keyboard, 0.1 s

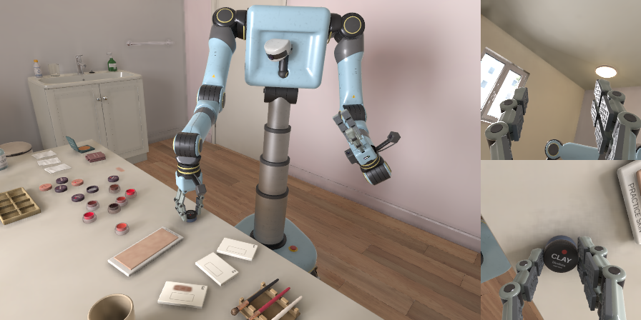R -135 556 831, 0 100 1, -86 0 -51, 38. L 296 252 838, -63 -74 -22, -5 -25 97, 70. Camera 579, 1 41 91, 100 -3 0

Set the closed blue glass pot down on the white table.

R> z24
